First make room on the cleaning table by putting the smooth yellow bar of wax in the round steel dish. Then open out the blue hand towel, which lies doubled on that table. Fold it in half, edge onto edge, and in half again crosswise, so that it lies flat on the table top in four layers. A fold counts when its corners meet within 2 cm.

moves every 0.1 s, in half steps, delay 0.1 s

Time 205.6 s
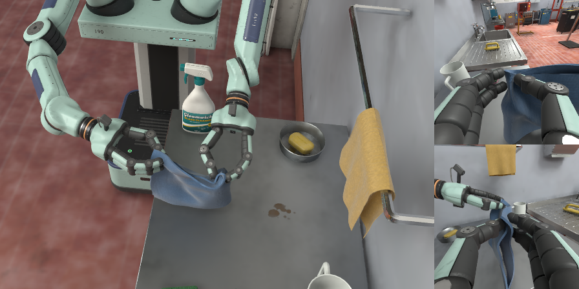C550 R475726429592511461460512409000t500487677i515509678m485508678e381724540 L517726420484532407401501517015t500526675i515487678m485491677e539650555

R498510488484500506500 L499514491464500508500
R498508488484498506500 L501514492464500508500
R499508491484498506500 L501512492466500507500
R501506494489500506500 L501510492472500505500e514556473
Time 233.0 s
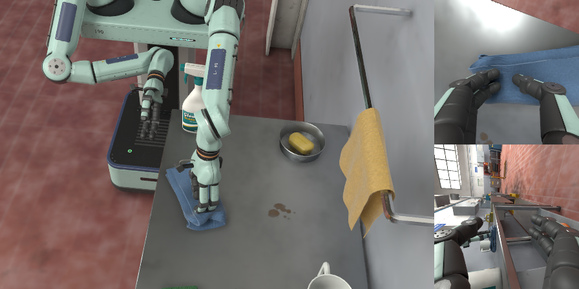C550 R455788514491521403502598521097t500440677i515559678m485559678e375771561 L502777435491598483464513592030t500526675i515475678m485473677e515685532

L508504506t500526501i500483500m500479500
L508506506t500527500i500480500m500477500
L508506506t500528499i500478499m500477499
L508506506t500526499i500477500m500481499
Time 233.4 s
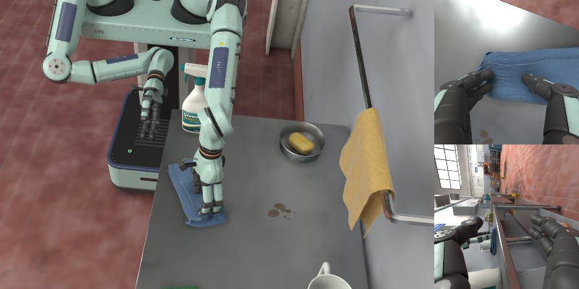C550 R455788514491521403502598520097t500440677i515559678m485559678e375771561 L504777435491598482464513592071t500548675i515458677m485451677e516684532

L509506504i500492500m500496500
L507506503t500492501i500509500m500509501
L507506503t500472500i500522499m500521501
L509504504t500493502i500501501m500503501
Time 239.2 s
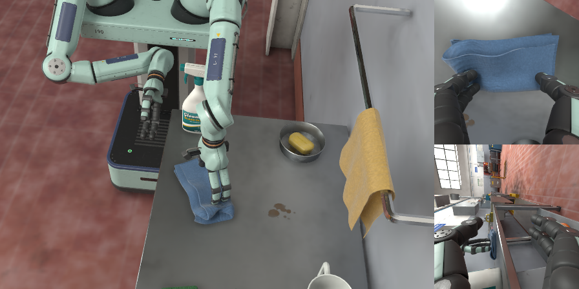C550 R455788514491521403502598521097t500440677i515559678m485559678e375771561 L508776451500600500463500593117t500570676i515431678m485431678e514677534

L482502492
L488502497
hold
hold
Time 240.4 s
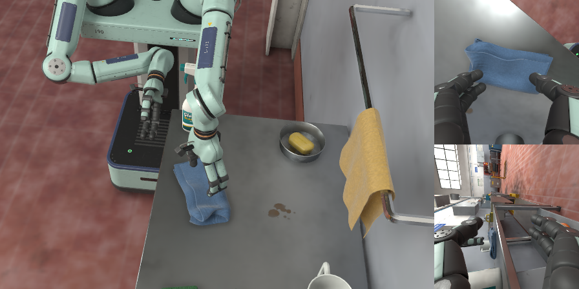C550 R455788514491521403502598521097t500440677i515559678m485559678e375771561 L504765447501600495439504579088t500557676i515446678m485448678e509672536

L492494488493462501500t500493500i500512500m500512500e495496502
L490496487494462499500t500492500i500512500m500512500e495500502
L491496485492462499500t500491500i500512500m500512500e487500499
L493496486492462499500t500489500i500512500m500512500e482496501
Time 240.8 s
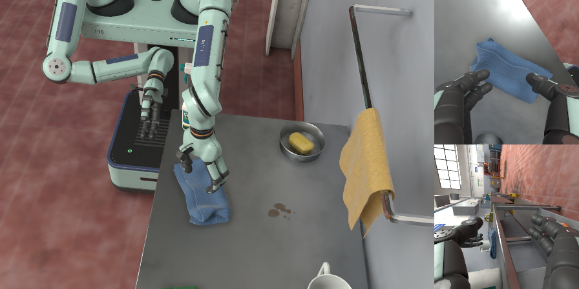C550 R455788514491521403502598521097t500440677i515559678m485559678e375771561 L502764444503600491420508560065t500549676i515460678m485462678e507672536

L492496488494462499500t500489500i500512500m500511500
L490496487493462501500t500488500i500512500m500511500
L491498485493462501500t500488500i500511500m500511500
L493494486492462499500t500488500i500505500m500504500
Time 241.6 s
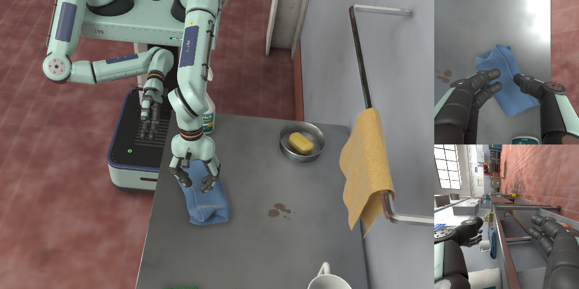C550 R455788514491521403502598521097t500440677i515559678m485559678e375771561 L499762438510598485401511507023t500526676i515479678m485480678e499675535

L492496488492462499500t500496500i500501500
L492496488494464499500t500499502i500498501m500497501
L490496487494466499500t500494498i500506498m500505498
L492498488494470499500t500500501i500500501m500499500
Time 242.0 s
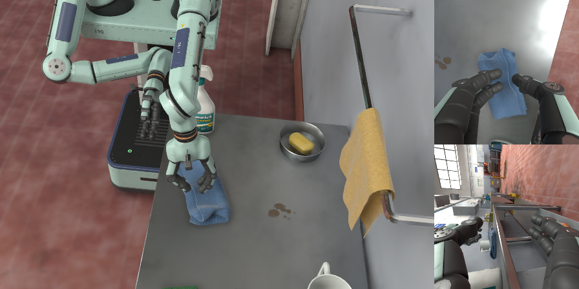C550 R455788514491521403502598521097t500440677i515559678m485559678e375771561 L497761436515598484403511480017t500521676i515482678m485482678e495679534

L494498493496480500500t500500501
Lt500501501i500497501
hold
L502500501i500499500
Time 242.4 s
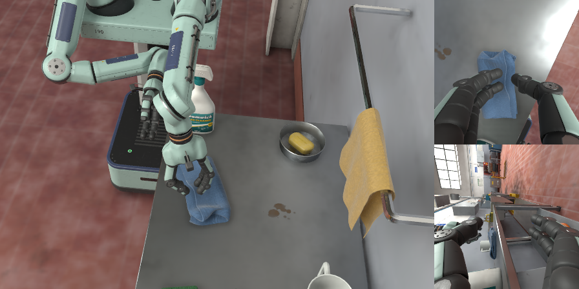C550 R455788514491521403502598521097t500440677i515559678m485559678e375771561 L496761434517597483406511468016t500520677i515482678m485482678e493681534

hold
L501510509502500496500
L501528529505498489500
L499542539504498485500
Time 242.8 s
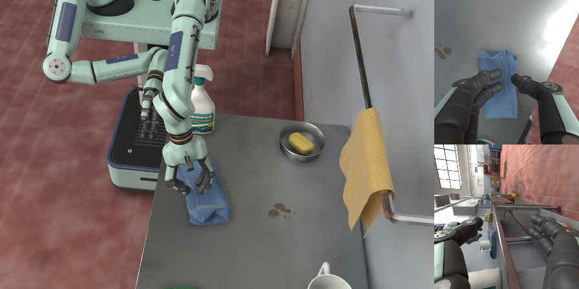C550 R455788514491521403502598521097t500440677i515559678m485559678e375771561 L497764437520597485406514468016t500520676i515482678m485481678e492680534

L497546538504498486500
L499542528503498488500
L500536515
L498530506
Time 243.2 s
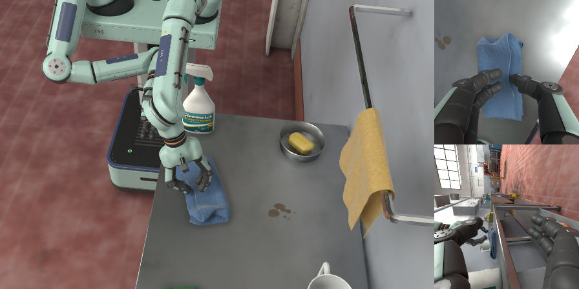C550 R455788514491521403502598521097t500440677i515559678m485559678e375771561 L497772443528595487408522467016t500520676i515482678m485481678e487678536

L500526500
L502520501
L500510500
hold
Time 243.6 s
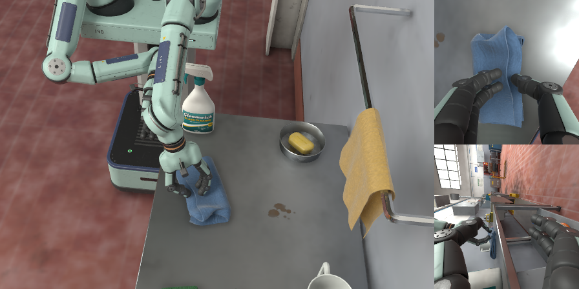C550 R455788514491521403502598521097t500440677i515559678m485559678e375771561 L497777443528595487408522467016t500520676i515482678m485481678e487680535

Lm500500501
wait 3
L500502500
hold
hold
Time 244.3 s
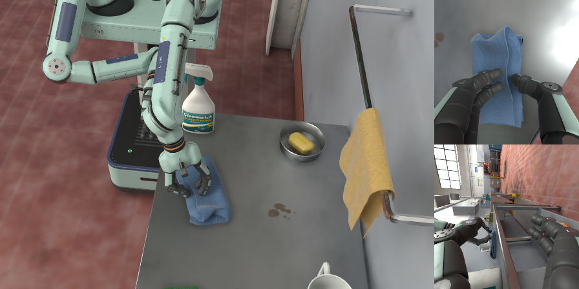C550 R455788514491521403502598521097t500440677i515559678m485559678e375771561 L497777443528595487408522467015t500520676i515482678m485482678e487680535

L502502501
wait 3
L500502500m500499500
L500504500
L500504500
L500504500
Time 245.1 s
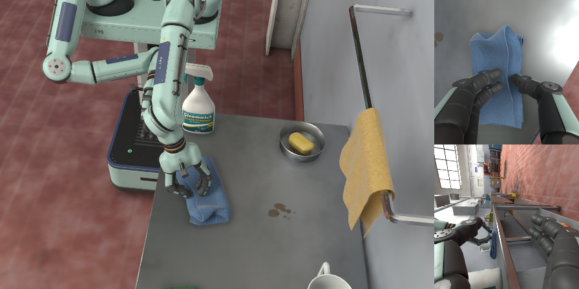C550 R455788514491521403502598521097t500440677i515559678m485559678e375771561 L497777443528595487408522467015t500520676i515482678m485482678e487681535

hold
hold
L500504500
hold
L500502500
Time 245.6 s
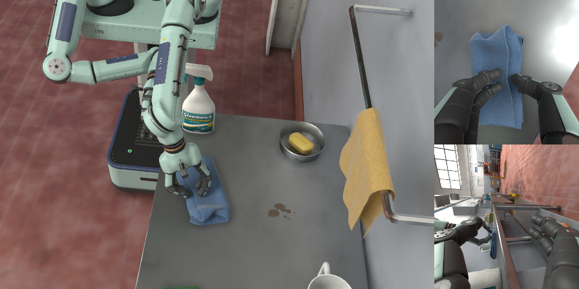C550 R455788514491521403502598521097t500440677i515559678m485559678e375771561 L497778443528595487408522467015t500520676i515482678m485482678e487681535

Lm500498500
hold
Lt500501501m500498501
hold
Lt500499500i500502500m500499501
L498502499t500495500i500505500m500503501
L496504498t500494500m500504500
L494504498i500505500m500505500
L493502497t500494500i500505500m500506500
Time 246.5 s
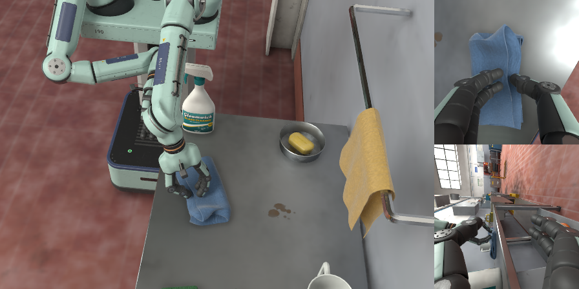C550 R455788514491521403502598521097t500440677i515559678m485559678e375771561 L496778443528595487408522467009t500515677i515486678m485482679e486682535

L492502499t500494500i500505500m500506500
L492504499t500494500i500506500m500507499
Lt500493500i500506500m500503499
Lt500493499i500507499
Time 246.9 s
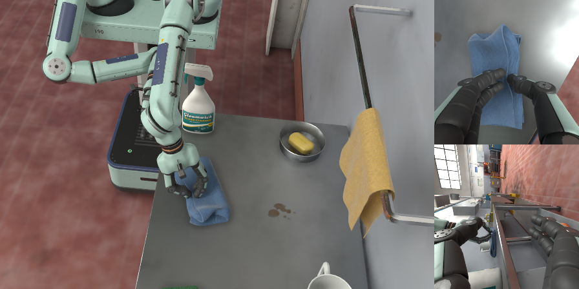C550 R455788514491521403502598521097t500440677i515559678m485559678e375771561 L495778442528595487408523467002t500511678i515490679m485484680e486683535

Lt500496498i500503499m500505498
Lt500493496i500505497m500509497
Lt500491495i500506497m500512496
Lt500490495i500507497m500513496
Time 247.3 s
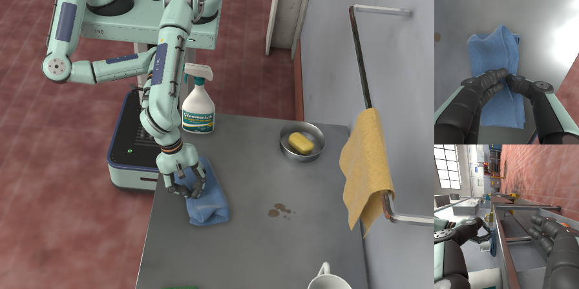C550 R455788514491521403502598521097t500440677i515559678m485559678e375771561 L495778442528595487408523467000t500508677i515494678m485483680e486683535

Lt500491496
hold
hold
hold
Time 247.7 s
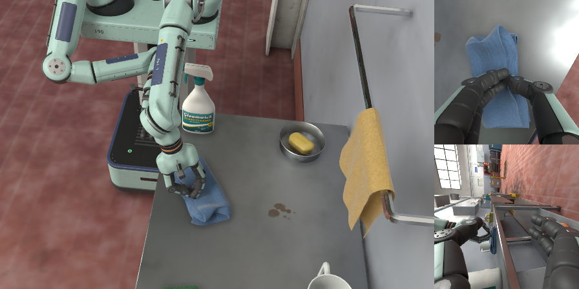C550 R455788514491521403502598521097t500440677i515559678m485559678e375771561 L495778442528595487408523467000t500505675i515496677m485488678e486682535

hold
hold
L500492500t500487494i500509496m500512495
L500482500t500479489i500516492m500519492
L500476500t500476486i500519490m500520490
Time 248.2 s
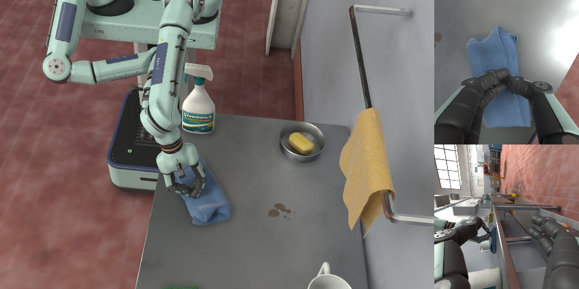C550 R455788514491521403502598521097t500440677i515559678m485559678e375771561 L495776442528595487408522467000t500503675i515496677m485494676e486681535

L500476500m500516492
L500482500i500520490
hold
hold
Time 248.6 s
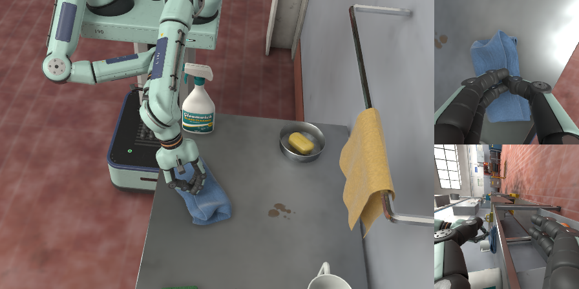C550 R455788514491521403502598521097t500440677i515559678m485559678e375771561 L495772442528595487408522467000t500502675i515496677m485495676e486679536

hold
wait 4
L500480500500498500500i500519490
L500462504502498501500t500497498i500501499m500498501
L498458519504494506500t500538508i500469507m500467508
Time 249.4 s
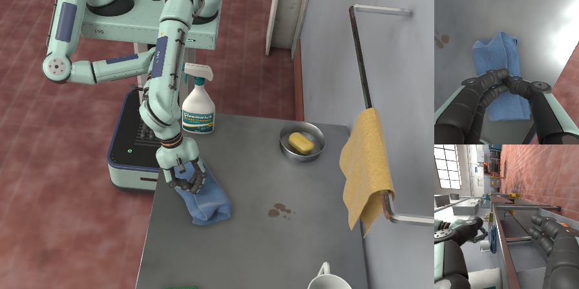C550 R455788514491521403502598521097t500440677i515559678m485559678e375771561 L495769443528595487408522466000t500502675i515495677m485495676e486678536

L498470536506492511500t500572504i500435504m500433504
L498482545509488515500t500567503i500430500m500431500
L497488549511486516500t500548495i500450495m500452495
L496494550510486517500t500523495i500475494m500477495
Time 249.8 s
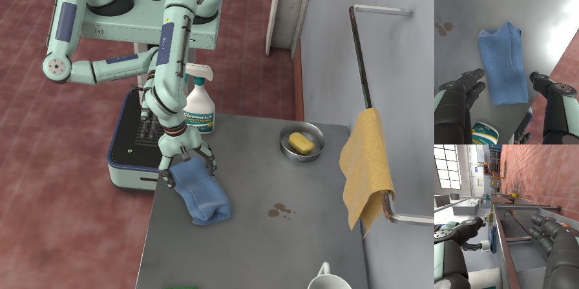C550 R455788514491521403502598520097t500440677i515559678m485559678e375771561 L494764451520598494410516460121t500572680i515429681m485427680e489669539

L496496550510488517500i500490497
L498494549511488516500
L499494543511488516500
L499498528
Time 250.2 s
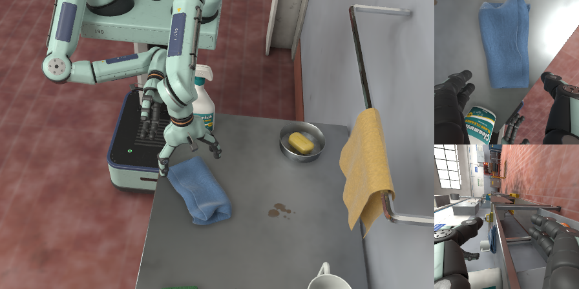C550 R455788514491521403502598520097t500440677i515559678m485559678e375771561 L493763461508600502412508453141t500583677i515419678m485419678e495661542

hold
L499500502
Lt500499500
hold
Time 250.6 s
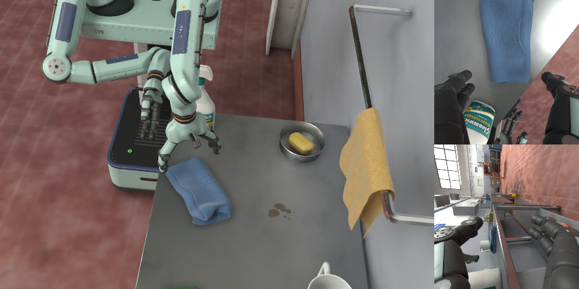C550 R455788514491521403502598521097t500440677i515559678m485559678e375771561 L493763463507600503412507453142t500583677i515419678m485419678e495660542

L500512504
L495534511
L492550514
L493554512
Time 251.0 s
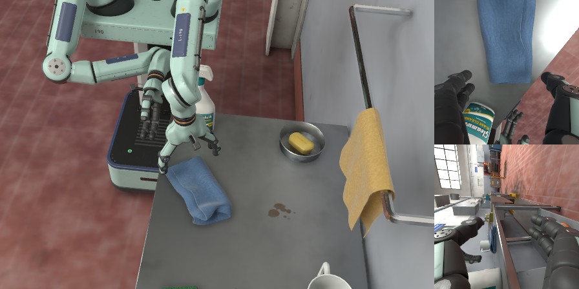C550 R455788514491521403502598521097t500440677i515559678m485559678e375771561 L492769464507600504412508453141t500583677i515419678m485419678e495661542

L496546509
L498538506
L498530504
L500526500
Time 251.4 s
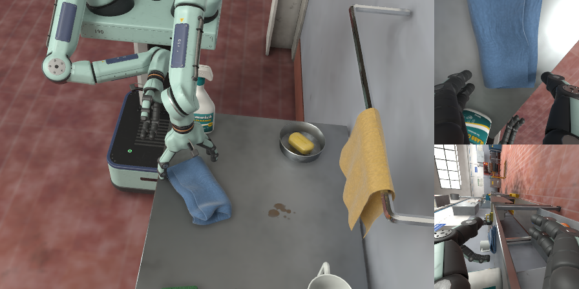C550 R455788514491521403502598521097t500440677i515559678m485559678e375771561 L492778466507600504412508453141t500583677i515419678m485419678e494664540

L500518500
L500510500
hold
hold
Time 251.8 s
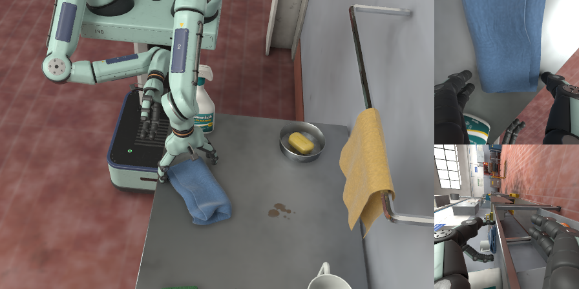C550 R455788514491521403502598521097t500440677i515559678m485559678e375771561 L492780466507600503412508453141t500583677i515419678m485419678e494666540

L500500500502500501500
hold
hold
Lt500498500i500502500m500502500
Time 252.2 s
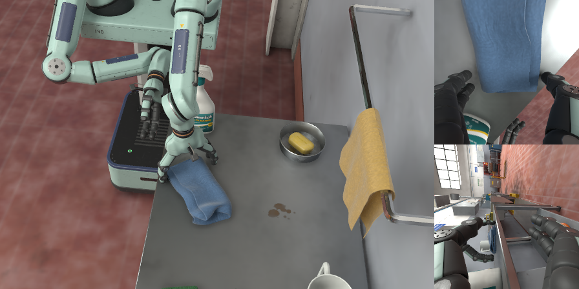C550 R455788514491521403502598521097t500440677i515559678m485559678e375771561 L492780466506600504412508453139t500582677i515420678m485420678e494666539

Lt500495500i500505500m500505500
Lt500492500i500508500m500509500
Lt500490500i500510500m500510500
Lt500491500i500511500m500511500
Lt500493500i500505500m500505500
Lt500494500i500505500m500505500
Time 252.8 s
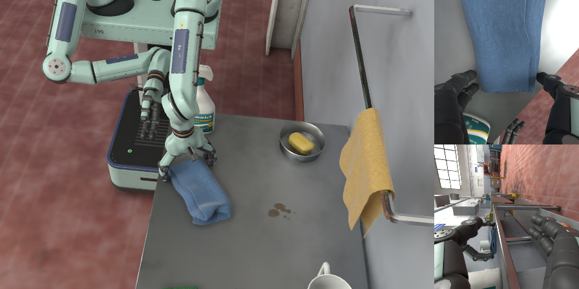C550 R455788514491521403502598521097t500440677i515559678m485559678e375771561 L492780466506600504412508453116t500571677i515432678m485432678e494666539

Lt500501500i500501500m500501500
Lt500494502i500511501m500511501
Lt500481501i500520500m500520500
Lt500470499i500527499m500527499
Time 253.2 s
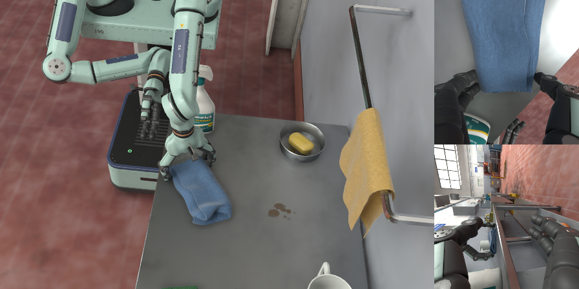C550 R455788514491521403502598521097t500440677i515559678m485559678e375771561 L492780466506600504412508453106t500567678i515438679m485438679e494666539

Li500521498m500521498
L500500500t500487497i500513498m500513498
Lt500493498i500511499m500510499
Lt500494499i500511500m500510500
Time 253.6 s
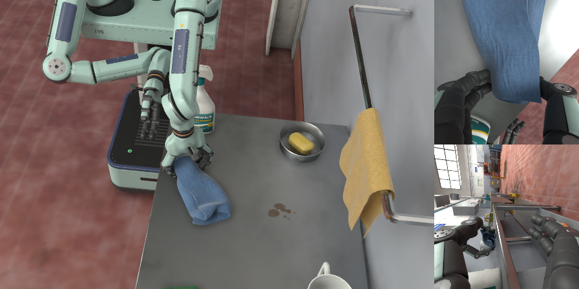C550 R455788514491521403502598521097t500440677i515559678m485559678e375771561 L492780466506600504412508453055t500540676i515462677m485462677e494666539

Lt500497500i500508500m500507500
hold
Li500503501m500503501
Lt500501501m500502501
Lt500502501i500499501m500499501
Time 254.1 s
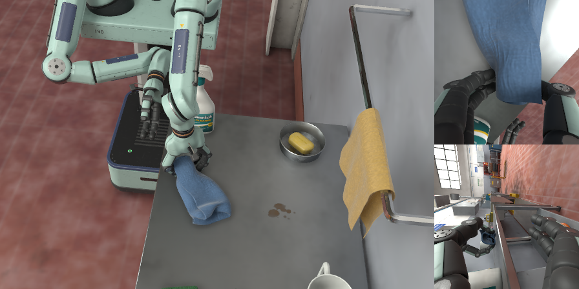C550 R455788514491521403502598521097t500440677i515559678m485559678e375771561 L492780466506600504412508453043t500537676i515470678m485471678e494666539

Lt500510501i500489501m500488501
Lt500518501i500477501m500477501
Lt500519500i500476500m500475500
hold
hold
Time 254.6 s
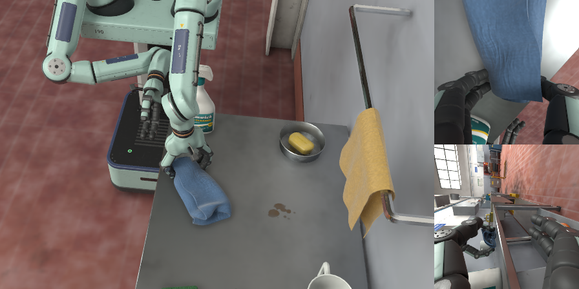C550 R455788514491521403502598521097t500440677i515559678m485559678e375771561 L492780466506600504412508453083t500555677i515449679m485449679e494666539

hold
hold
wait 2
L496500498t500503500i500496500m500497500
L493500497t500507500i500493500m500493500
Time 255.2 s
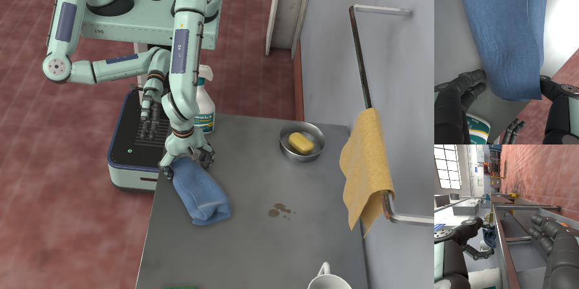C550 R455788514491521403502598521097t500440677i515559678m485559678e375771561 L492780466506600504412508453092t500558676i515444678m485443678e494666539

L491500496t500510500i500490500m500490500
L493500497t500508500i500491500m500491500
L493500495t500505500
L493498495
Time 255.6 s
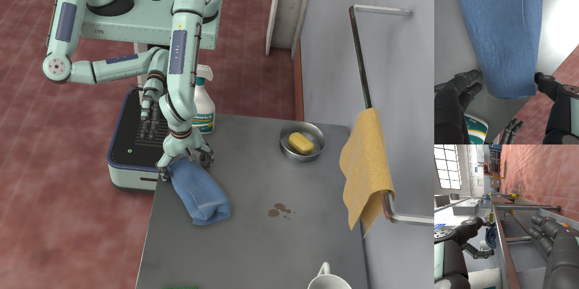C550 R455788514491521403502598521097t500440677i515559678m485559678e375771561 L490780465506600504412508453112t500568677i515433679m485433678e493667539

hold
L498500499
hold
hold
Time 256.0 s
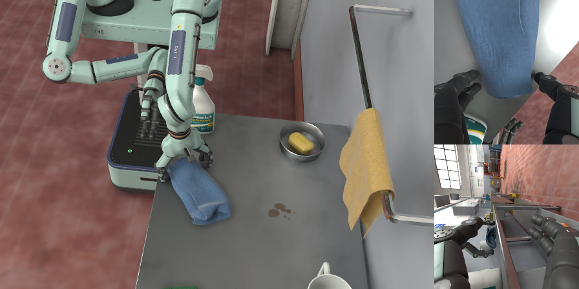C550 R455788514491521403502598521097t500440677i515559678m485559678e375771561 L489780464506600504412508453113t500569677i515433678m485433678e493668539

hold
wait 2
L499474502
L499450502
L500434500
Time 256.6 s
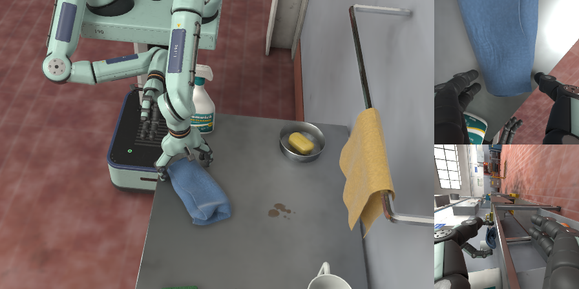C550 R455788514491521403502598521097t500440677i515559678m485559678e375771561 L489775464506600504412507453113t500569677i515433678m485433678e493665540

L500442500
L500462500
hold
hold
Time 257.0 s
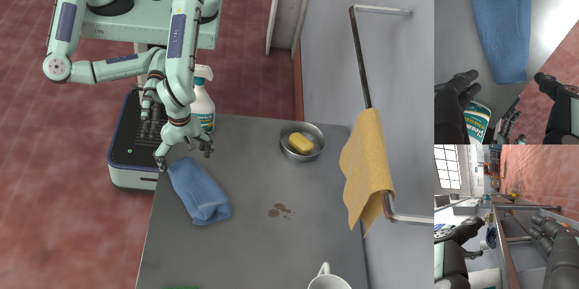C550 R455788514491521403502598520097t500440677i515559678m485559678e375771561 L489767465506600504412508453113t500569677i515433678m485433678e493661542

hold
L502498494501498498500t500494500i500501500m500502500
L504498491502498496500t500491500i500504500m500505500
L505498489502496494500t500488500i500507500m500509500
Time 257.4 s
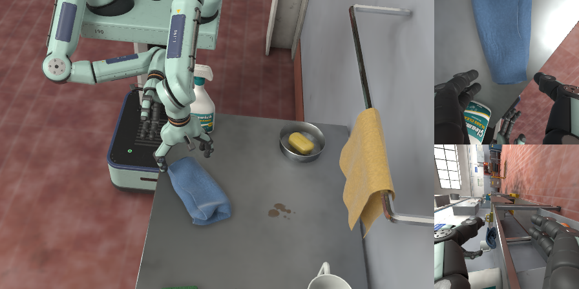C550 R455788514491521403502598521097t500440677i515559678m485559678e375771561 L490767464508600505413509452107t500564677i515434678m485434678e492662541

L505498489502496494500t500491500i500510500m500511500
L505496489502498494500i500511500m500511500
L507496490502498494500t500497500i500511500m500511500
Lt500497500i500511500m500512500
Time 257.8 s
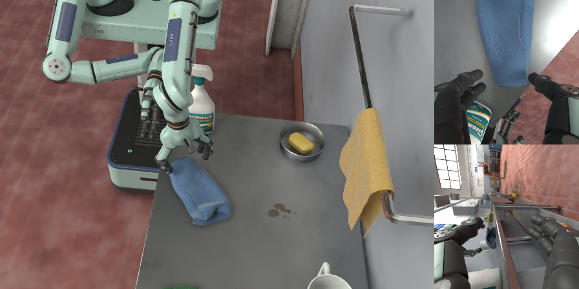C550 R455788514491521403502598521097t500440677i515559678m485559678e375771561 L491766461511599507414513450086t500555677i515446678m485447678e491667540

Lt500495500i500511500m500512500
Lt500493500i500512500m500512500
Lt500491500i500512500m500510500
Lt500490500i500505500m500505500
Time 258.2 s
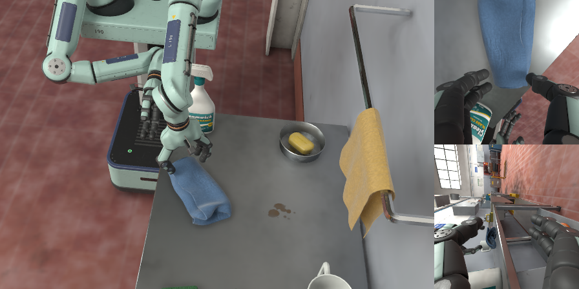C550 R455788514491521403502598521097t500440677i515559678m485559678e375771561 L491766461512599507415514450066t500548677i515459678m485461678e491667539

Lt500489500i500505500m500504500
Lt500496499i500504499m500504499
Lt500490498i500512498m500511498
Lt500499500i500502500m500501500
